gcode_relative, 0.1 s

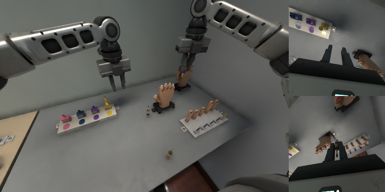R 471 -316 211, -1 0 -100, -21 -98 0, 14. L 483 -10 156, 0 0 -100, 25 -97 0, 30. Base. Head -16 41. Camera 122 -23 401, 73 -21 -65, -27 -96 0

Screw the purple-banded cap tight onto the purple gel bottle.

T1 G91 G1 X0.0 Y0.0 Z0.0 A0.0 B0.0 C0.0 S0.5
T2 G91 G1 X0.1 Y-0.5 Z-0.1
M100 (base) -20.6 -0.2 -2.7
